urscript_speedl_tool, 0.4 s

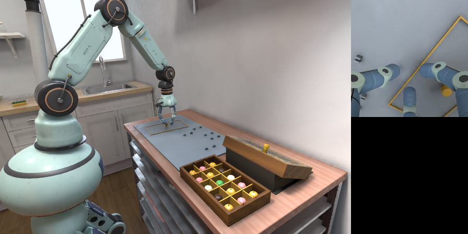R -59 352 971, 0 100 -1, -44 1 90, 30, tips 0 -23 146, 20 12 146, -20 12 147. Base. Camera 425, -2 32 95, 100 8 0

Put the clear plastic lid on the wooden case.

speedl(in_tool([-0.030, 0.180, 0.016, 0.01, 0.00, -0.24]), a=5)
rq_move(200)
set_thumb([0.000, 0.000, 0.000])
set_index([0.000, 0.000, 0.000])
set_middle([0.000, 0.000, 0.000])
set_base([0.000, 0.000, 0.000])
